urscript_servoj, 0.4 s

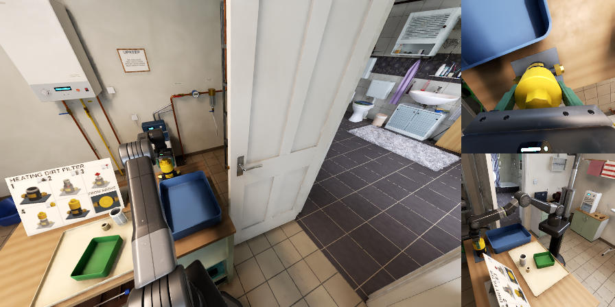R joints 15 76 24 0 80 17, 772 -257 123, 0 0 -100, 52 85 0, 79. Torso joints 540. Base. Camera -101 -59 779, 61 -54 -58, -66 -75 0
servoj([0.2590, 1.3196, 0.4144, -0.0025, 1.4028, 0.2933])
rq_move(71)
set_torso([0.540])
set_base([0.000, 0.000, 0.0000])

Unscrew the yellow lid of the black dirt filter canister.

servoj([0.2613, 1.3228, 0.4033, 0.0010, 1.4109, -0.5830])
rq_move(102)
set_base([0.000, 0.000, -0.0001])
